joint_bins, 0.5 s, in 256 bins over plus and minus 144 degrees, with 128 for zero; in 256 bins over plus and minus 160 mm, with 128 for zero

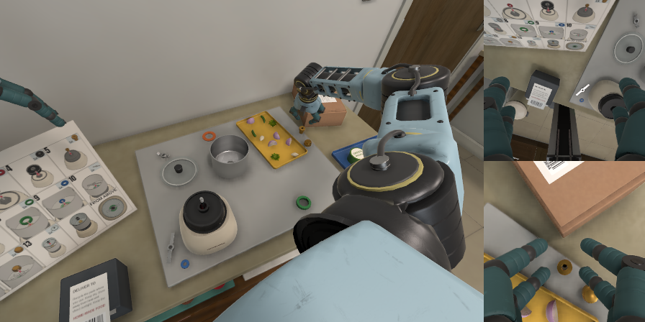R joints 53 82 -77 65 -110 54 -20, 404 -719 89, 11 -42 -90, -97 -25 0, 34, tips 19 -25 131, 19 25 131, -19 25 131, -19 -25 131. L joints 110 -12 -105 22 -65 101 -55, 578 1 380, 0 0 -100, 0 -100 0, 112, tips 19 66 131, 19 -66 131, -19 -66 131, -19 66 131. Torso joints 818. Base. Head -46 50. Camera 107 -59 653, 44 -46 -77, -72 -69 0

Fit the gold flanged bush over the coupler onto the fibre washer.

126 126 127 125 128 126 128 77 128 128 128 128 128 128 128 128 128 128 128 128 128 128 128 128 128 128 128 255 128 128 128 128 128 128 128 128 128 128 128 128 128 128 128 128 128 128
